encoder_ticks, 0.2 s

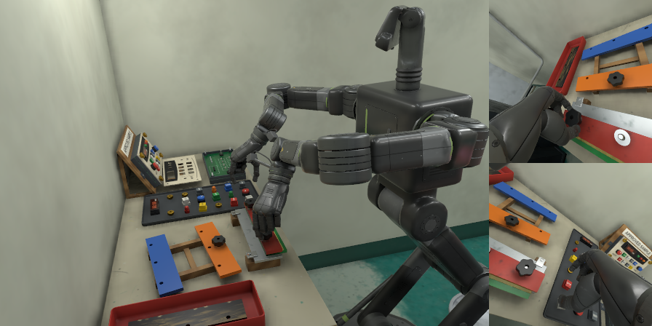R joints 88 58 -90 129 50 -82 81, 430 -211 124, 0 0 -100, 99 -13 0, 34, tips 14 13 124, 15 81 126, 7 44 74, -10 40 66, -21 39 59. L joints 99 15 -108 107 67 -100 136, 437 59 87, -1 0 -100, -72 -69 0, 15, tips 15 -26 124, 16 -69 125, 7 -44 70, -10 -40 62, -21 -40 56. Torso joints 315. Base. Camera 653 870 637, -19 -90 -38, -97 23 -7
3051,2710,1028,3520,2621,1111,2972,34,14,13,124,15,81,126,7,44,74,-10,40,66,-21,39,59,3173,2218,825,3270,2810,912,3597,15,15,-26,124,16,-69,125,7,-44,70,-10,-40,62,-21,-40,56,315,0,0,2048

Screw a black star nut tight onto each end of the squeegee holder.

3052,2710,1029,3520,2623,1110,2972,35,14,13,124,15,81,126,7,43,74,-10,40,66,-21,39,59,3204,2289,792,3360,2712,1051,3409,1,19,-67,105,22,-29,105,7,-44,68,-10,-41,61,-21,-40,54,314,0,0,2048
